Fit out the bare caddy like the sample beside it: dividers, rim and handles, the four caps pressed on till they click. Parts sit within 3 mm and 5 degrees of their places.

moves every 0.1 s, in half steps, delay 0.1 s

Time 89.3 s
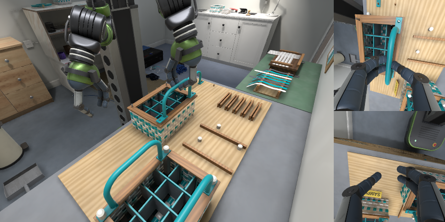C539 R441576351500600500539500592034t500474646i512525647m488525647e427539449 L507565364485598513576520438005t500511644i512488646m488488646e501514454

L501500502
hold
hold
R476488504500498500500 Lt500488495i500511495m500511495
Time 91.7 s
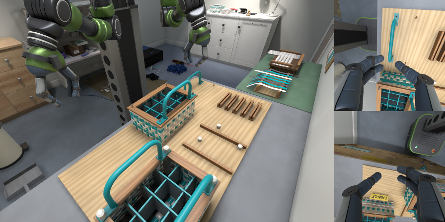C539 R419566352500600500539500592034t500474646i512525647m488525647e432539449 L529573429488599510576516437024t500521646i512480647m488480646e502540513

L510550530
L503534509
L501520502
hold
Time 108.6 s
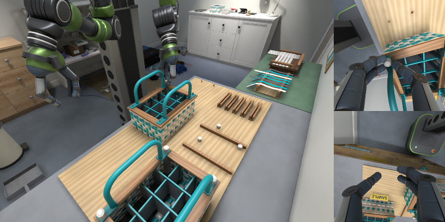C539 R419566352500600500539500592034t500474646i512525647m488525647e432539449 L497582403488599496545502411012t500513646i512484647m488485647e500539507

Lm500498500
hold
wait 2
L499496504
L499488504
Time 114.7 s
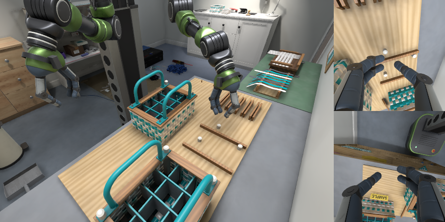C539 R419566352500600500539500592034t500474646i512525647m488525647e432539449 L548596362501597476553479418021t500519646i512481647m488481647e515525471

L497522503497500499500
hold
L499504503
hold
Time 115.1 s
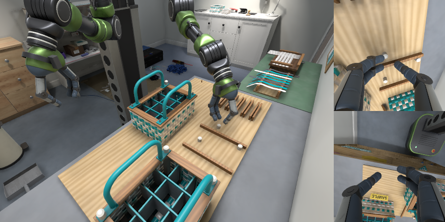C539 R419566352500600500539500592034t500474646i512525647m488525647e432539449 L548600362502597475553478418021t500519646i512481647m488481647e515525470

hold
hold
L499518504
L499538504
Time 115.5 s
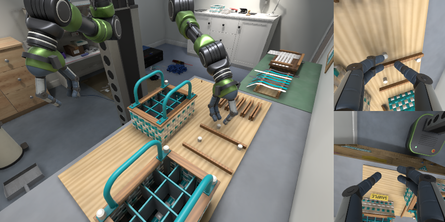C539 R419566352500600500539500592034t500474646i512525647m488525647e432539449 L548601362502597475553478418021t500519646i512481647m488481647e515525470

L499548504
L499540503
L499524503
hold
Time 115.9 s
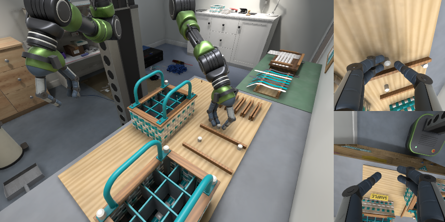C539 R419566352500600500539500592034t500474646i512525647m488525647e432539449 L548608362502597475553478418021t500519646i512482647m488481647e516523467

hold
Li500498501
hold
Lt500495500i500502501m500505500
Li500503501m500506500
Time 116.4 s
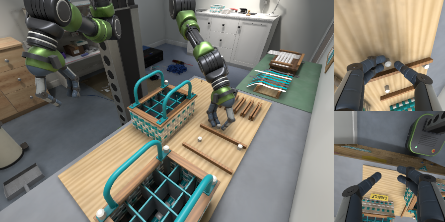C539 R419566352500600500539500592034t500474646i512525647m488525647e432539449 L548608362502597475553478418019t500519646i512483646m488482647e516522466

Lt500494500
Lt500494500i500503501m500506500
Lt500494500i500503501m500506500
Lt500497500m500506500
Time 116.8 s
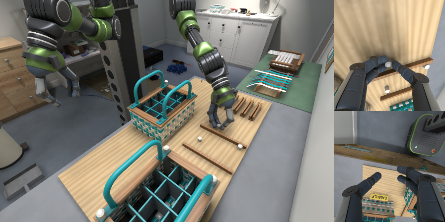C539 R419566352500600500539500592034t500474646i512525647m488525647e432539449 L548608362502597475553478418008t500513646i512488646m488488647e516522466

Li500499500m500502499
Lt500495497i500501499m500503498
L501498502t500494497m500503498
L501482502t500493497i500502500m500504498
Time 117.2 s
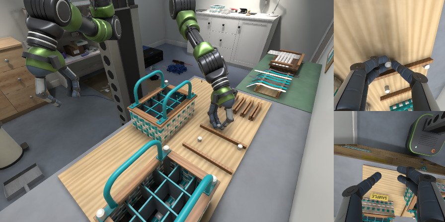C539 R419566352500600500539500592034t500474646i512525647m488525647e432539449 L548608362502597475553478418005t500512646i512488645m488489647e516522466

L501460502t500495499
L499436503t500496499i500504500
L496420506500496500500
R499498504 L487408513501488497500
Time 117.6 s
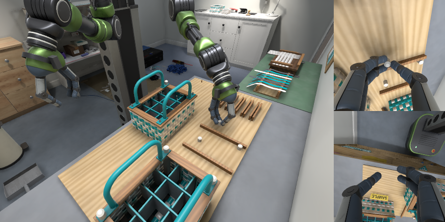C539 R419566352500600500539500592034t500474646i512525647m488525647e432539449 L548599362502597475554477419005t500510646i512488647m488489647e515525470

L478404522503482497500
L470420548503488497500
L464438574503502501500
L455446591502522506500
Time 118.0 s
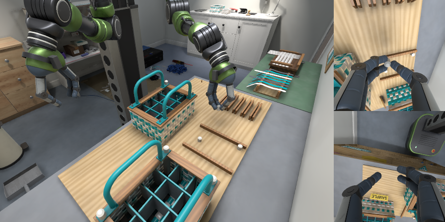C539 R419566352500600500539500592034t500474646i512525647m488525647e432539450 L544586367505597476559478422005t500510646i512488647m488489647e511529476

L444438591501534508500i500504498
L433430576500532506500
L425432553501522504500
L427458529503510501500
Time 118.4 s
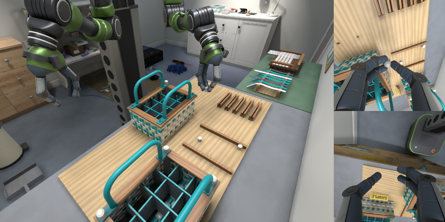C539 R419565352500600500539500592034t500474646i512525647m488525647e432539450 L534575381498597476546480414005t500510646i512488646m488489647e507536492

L439490512504502501500
L461520505504498499500
L482532502
L494530502
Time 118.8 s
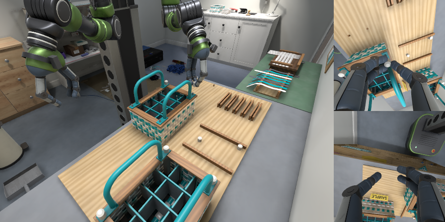C539 R419566352500600500539500592034t500474646i512525647m488525647e432539449 L524574383498598478545481413005t500510646i512488646m488489647e505537495

L499520504
L499510504
L499504503
hold
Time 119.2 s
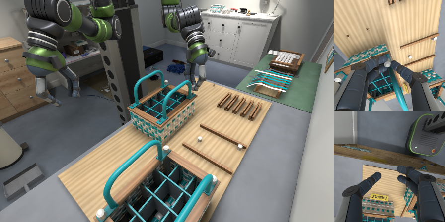C539 R419566352500600500539500592034t500474646i512525647m488525647e432539449 L524577384498598478545481413005t500510646i512488646m488489647e504537496

hold
L501500502
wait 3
L498500501
L497504499
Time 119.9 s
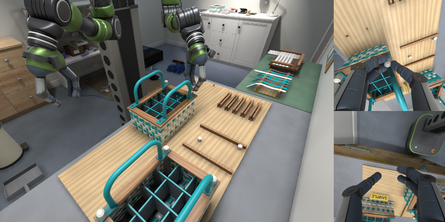C539 R419566352500600500539500592034t500474646i512525647m488525647e432539449 L524578383498598478545481413005t500510646i512488646m488489647e504537496

L497506497
L497506499
L497504499
L496504499
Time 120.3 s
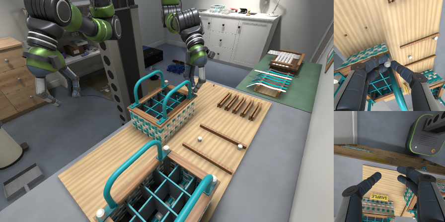C539 R419566352500600500539500592034t500474646i512525647m488525647e432539449 L523579383498598478545481413005t500510646i512488646m488489647e504537495

L496506501
L499508503
L501508504
L501508504
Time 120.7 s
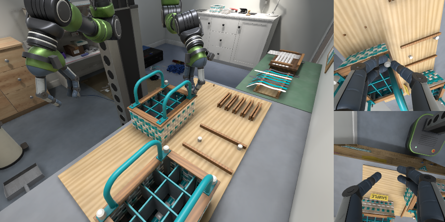C539 R419566352500600500539500592034t500474646i512525647m488525647e432539449 L523580382498598478545481413005t500510646i512488646m488489647e504537495

Li500504498m500503499
hold
hold
Lt500497499i500503499
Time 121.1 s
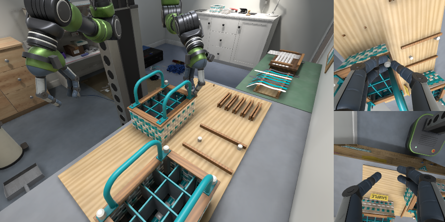C539 R419566352500600500539500592034t500474646i512525647m488525647e432539449 L523581382498598478545481413005t500510646i512488646m488489647e504537495

Lt500499500i500501500m500501500
Lt500501500i500499500m500499500
Lt500502500i500498500m500498500
Lt500503500i500496500m500496500
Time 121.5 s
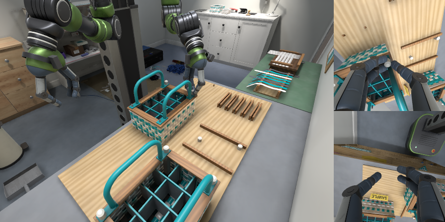C539 R419566352500600500539500592034t500474646i512525647m488525647e432539449 L523581382498598478545481413007t500512646i512487646m488488647e504537495

Lt500504500i500495500m500495500
Lt500507499i500493500m500493499
Li500497500m500496499
Lt500504500
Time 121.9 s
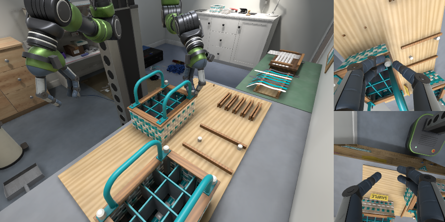C539 R419566352500600500539500592034t500474646i512525647m488525647e432539449 L523581382498598478545481413017t500517646i512482646m488483647e504537495

Lm500499500
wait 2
L499496503
L499490503
L499484503
L498480507501500502500
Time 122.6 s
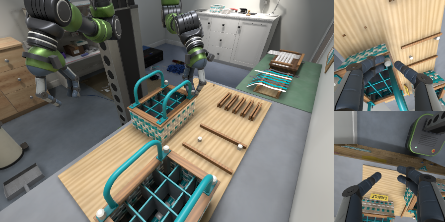C539 R419566352500600500539500592034t500474646i512525647m488525647e432539449 L523580382498598478545481413021t500520646i512481646m488482646e504537495

L494478513
L491484522503500501500
L486490528505500502500
L488498525
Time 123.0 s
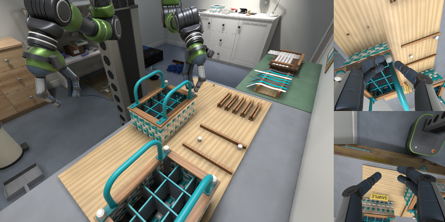C539 R419566352500600500539500592034t500474646i512525647m488525647e432539449 L522577384497598479545482412021t500520646i512481646m488482646e504537496

L489500518
L496504512503500501500
L498502507
hold
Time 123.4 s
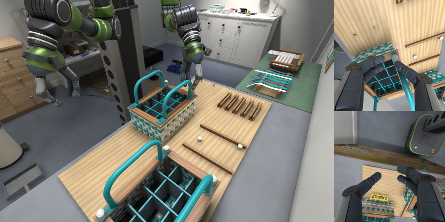C539 R419566352500600500539500592034t500474646i512525647m488525647e432539449 L520578388496598481545485412021t500520646i512481646m488482646e504538498

hold
L499504503
L499510504
L498516507
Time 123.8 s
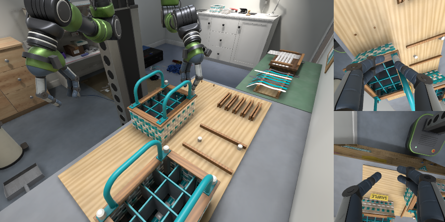C539 R419566352500600500539500592034t500474646i512525647m488525647e432539449 L520578388496598481545485412021t500520646i512481646m488482646e503538498

L499520509
L498528511
L498536511
L496540514t500499500
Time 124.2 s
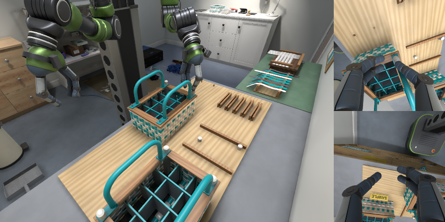C539 R419565352500600500539500592034t500474646i512525647m488525647e432538449 L520579388497598479545483412022t500520645i512481646m488482646e503538499

L496546514
L497550516
L497552516t500498501
L496552514t500497502
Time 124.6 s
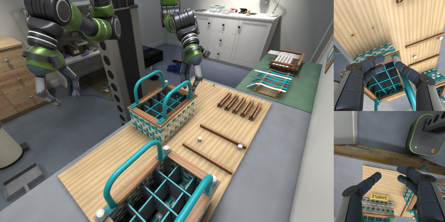C539 R419565353500600500539500592034t500474646i512525647m488525647e432538450 L520580388498597477545480413023t500522644i512481646m488482646e503538501

L496552514t500496502
hold
Lt500495502
Lt500494502
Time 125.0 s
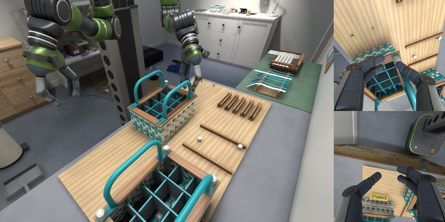C539 R419565353500600500539500592034t500474646i512525647m488525647e432539450 L520580388499597475545478413023t500522645i512481646m488482646e503538502

hold
Lt500493502
R505498496500502500500t500505500i500496500m500496500 L498552511t500493502
R520494489498510494500t500506500i500495500m500495500 L499540509t500493502
R538492481493522486500t500506500i500495500m500495500 L498528507
R567496469490538472500t500503499m500498500 L499516503t500493501
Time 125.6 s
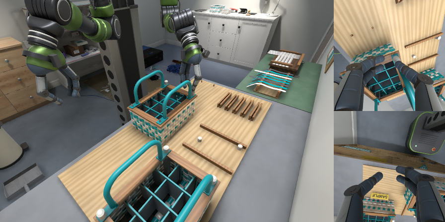C539 R422565351504600498544500590025t500479646i512521647m488521647e431539449 L520579388499597476545479413022t500521647i512481646m488482646e503538501

R593502462487554462500t500510497i500492498m500493498 L500506500t500492500
R613504459488564453500t500501500i500498500m500498500 L500498500
R619504459488570451500 L501488502t500494499
R620500461489572449500 L499472504t500496498
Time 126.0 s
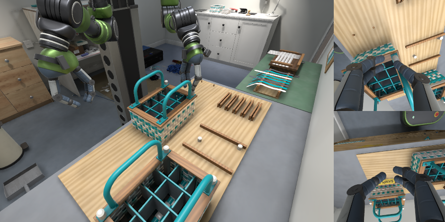C539 R437565345523597488568493573016t500484645i512517646m488517646e430539446 L520578388497598480545483412018t500517648i512481646m488482646e503538500

R619500464491574450500 L500454506503498501500
R617498464493574449500i500501500 L507450521502492499500t500504499
R616498463496576451500 L517460538502484499500t500505499
R612500462499576454500 L533474567504474501500
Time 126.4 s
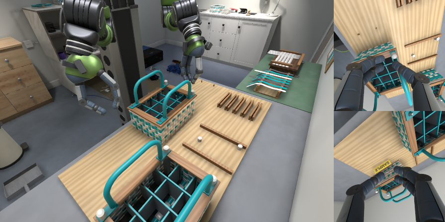C539 R459565338541586469588472538020t500481646i512518647m488518646e429540441 L521571389497598482547485413017t500515646i512481646m488482646e503538498

R608500463502578455500 L543484589506464500500t500503500
R602502465507578458500 L551494605508456499500
R597504467509580459500 L555500612508452499500
R593508468512580462500 L556504614509452501500
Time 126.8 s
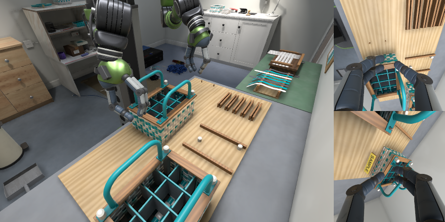C539 R478565330543575450585448495020t500481646i512518647m488518646e431540432 L529569405501599485565488425020t500519645i512481646m488482646e503539507

R587512470516582465500 L556506614509452501500
R584516473519582468500 L555510612509452501500
R579518477523580469500 L557512612509452501500
R574524481526580472500 L557514612510452503500
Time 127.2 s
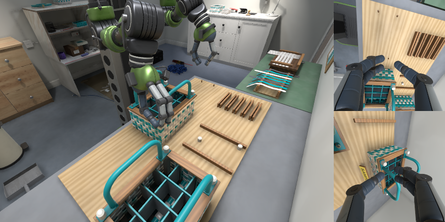C539 R494568325529573438559435452020t500481646i512518647m488518646e439539421 L539570424503599490584492447021t500519646i512481646m488482646e501540519

R571526484529580473500 L555512612510454503500
R568530489530580477500 L555514612508454504500
R564534495533580478500 L555514612508454504500
R560538503535580480500 L555516610508454504500
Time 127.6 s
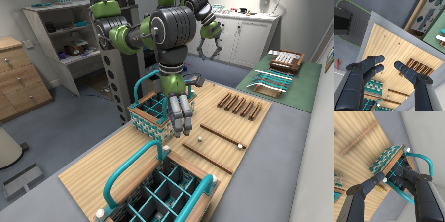C539 R508574322509582443512442419020t500481646i512518647m488518647e452533406 L550573447502600496597497476021t500519646i512481646m488482646e496539529

R558540510538580481500 L550516603508456504500
R555542517539578485500 L542512585505462502500
R553542524540578486500 L531510566505472502500
R550544536542578488500 L517506538503484501500
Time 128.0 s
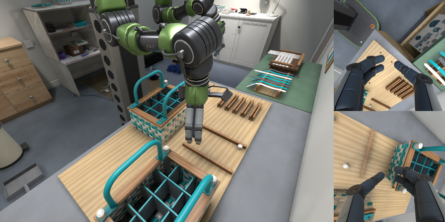C539 R518582325494593463465463414020t500481646i512518647m488518647e461527397 L558575463500600499600500500021t500519646i512481646m488482646e492539532

R548542547542578488500 L508502518
R542542562544578491500
R536538574542576492500
R523538581534568495500
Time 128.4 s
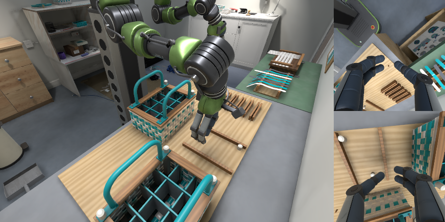C539 R526590335488599493426487434020t500481646i512518647m488518647e464524393 L559575465500600500600500503021t500519646i512481646m488482646e491538532

R510540579527558497500
R500542557516538499500
R498542530
R497534510502506499500
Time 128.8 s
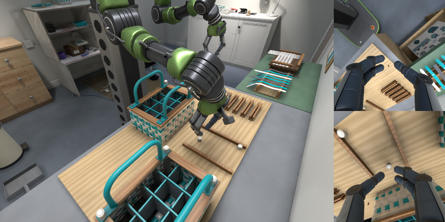C539 R527596346489599508411494454020t500481646i512518647m488518647e462527397 L559575465500600500600500503021t500519646i512481646m488482646e491538532

R499520503
R498508501
hold
hold
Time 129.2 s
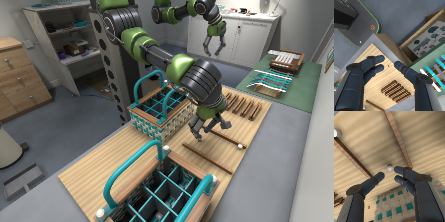C539 R527600346490599509411495456020t500481646i512518647m488518647e462527398 L559575465500600500600500503021t500519646i512481646m488482646e491538532

hold
hold
hold
R499518503
R497536503
